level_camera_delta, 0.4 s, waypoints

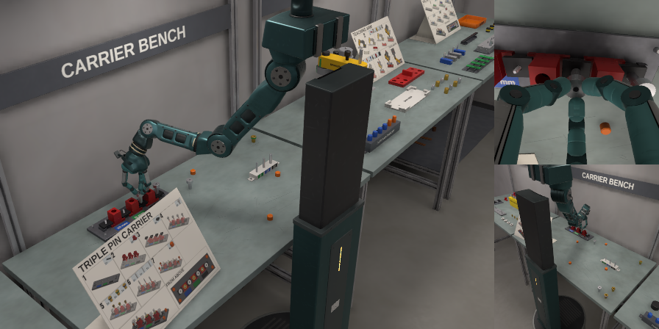R -403 1087 1622, 1 100 -1, 91 0 42, 14, tips 0 -16 153, 13 8 152, -13 7 152. Base. Camera 1174, -1 52 85, 100 1 0

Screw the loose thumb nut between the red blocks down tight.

R499499500500519500499t500502499i500500501m499500501 B500500500
